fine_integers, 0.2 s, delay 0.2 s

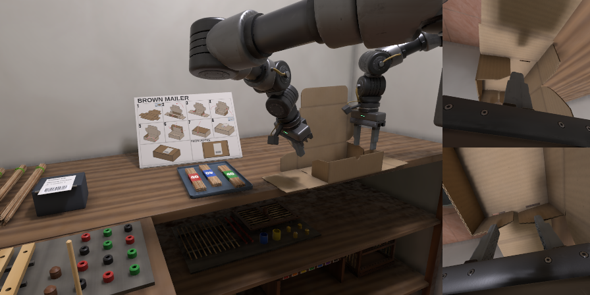R 564 -241 82, 1 0 -100, 100 -5 1, 61. L 561 60 100, 19 -51 -84, 98 7 18, 0. Base. Camera -121 651 362, 88 -40 -26, -43 -90 -4
56406,-24050,8171,22683,21609,52,6074,56099,5994,9982,18202,18555,-3230,0,0,0,0

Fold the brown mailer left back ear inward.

56240,-24300,6947,22756,21624,-56,6229,63408,8140,8765,16679,17718,-3624,0,11,0,5
